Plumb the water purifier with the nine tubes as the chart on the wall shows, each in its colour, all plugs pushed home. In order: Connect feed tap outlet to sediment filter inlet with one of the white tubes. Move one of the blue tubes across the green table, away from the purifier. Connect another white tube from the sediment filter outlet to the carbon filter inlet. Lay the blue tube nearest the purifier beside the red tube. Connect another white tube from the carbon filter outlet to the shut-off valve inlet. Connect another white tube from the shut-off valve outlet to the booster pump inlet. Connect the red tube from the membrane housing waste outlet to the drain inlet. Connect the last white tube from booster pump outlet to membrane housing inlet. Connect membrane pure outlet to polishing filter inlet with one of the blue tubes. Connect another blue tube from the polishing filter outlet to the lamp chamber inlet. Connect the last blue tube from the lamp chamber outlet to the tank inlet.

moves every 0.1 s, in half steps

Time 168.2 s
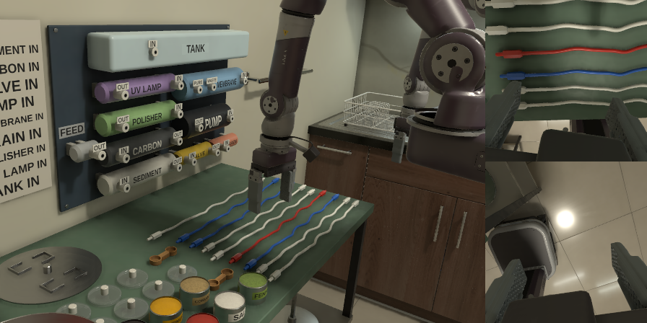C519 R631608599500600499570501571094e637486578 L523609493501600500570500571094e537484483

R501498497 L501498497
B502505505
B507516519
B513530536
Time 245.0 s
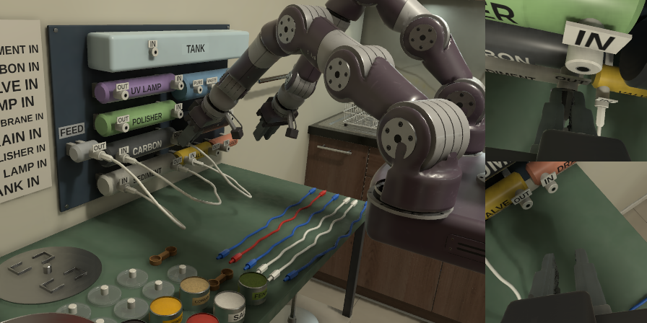C519 R517591574464576554584500555021e568488527 L466594551444576532550501586011e529513484

L478498509508504510500
L479496507503508503500
L477496507500508500500
hold
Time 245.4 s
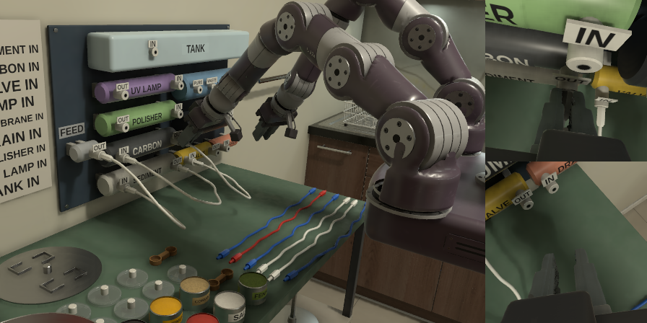C519 R517591574464576554584500555021e568488527 L465594551445576536555500584011e529511483

hold
hold
hold
L492496501503496503500
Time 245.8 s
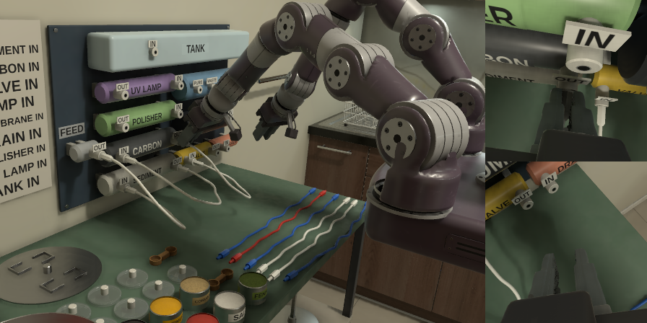C519 R517591574464576554584500555021e568488527 L465594551445576536555500584011e528511483

L503496495503494503500
L506496494
hold
L506496494501498502500
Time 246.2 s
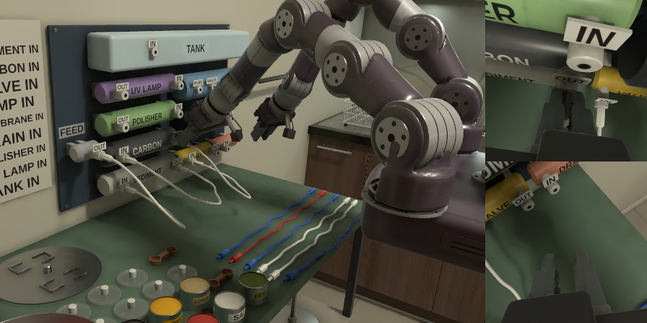C519 R516591574465577554584500555021e568488527 L465594551444575535553500585011e530510483

hold
hold
L506496492500500500510
hold
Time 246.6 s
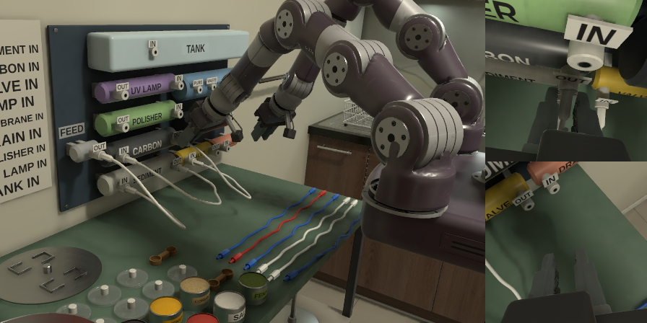C519 R516591574465576554584500555021e568488527 L466594550443574535552500585021e530510483

L504496494
hold
R503502497500502500500 L502494493500498500500
R523510486499512498500 L515466468499492498500
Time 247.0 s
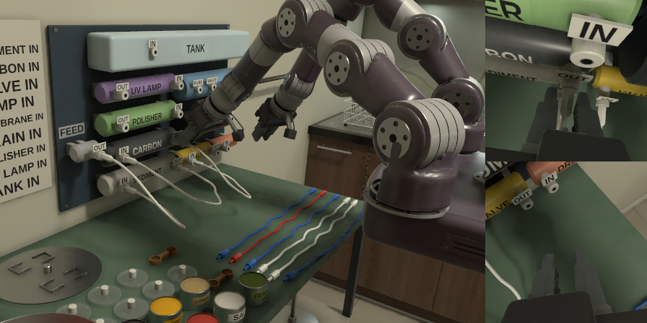C519 R516591574465576554584500554021e568488527 L466594550443574535552500585021e530509483

R546516472497524499500 L524438439499482498500
R554516466497528499500 L516440415499472496500
R552518466497526499500 L502460405498464494500
R547520470497526499500 L502482403498460494500
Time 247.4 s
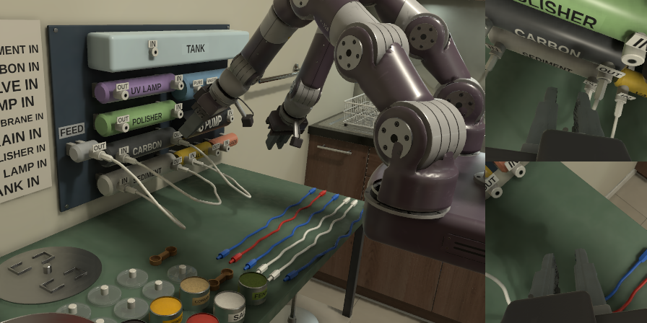C519 R526595568476578558592501538021e567488523 L469583535439576524536499593021e534496476

R544520475497526497500 L513494403498458494500
R546520474495528497500 L531502402498458494500
R550520473496528499500 L547508400498458494500
R551520471497528499500 L554516400498458494500
